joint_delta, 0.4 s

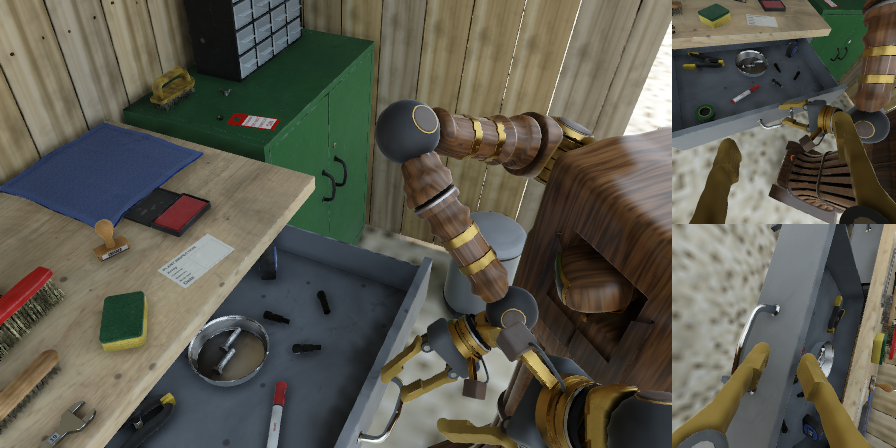R joints 113 3 54 128 52 85 76, 415 -46 875, 73 -12 -67, 54 -48 69, 32. L joints 158 41 29 119 -1 -35 141, 412 106 1092, 15 -74 -65, -79 -49 38, 100. Torso joints 334. Camera 672 351 1601, -26 -71 -65, -94 35 0

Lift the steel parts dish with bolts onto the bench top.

R583636477422614377238500
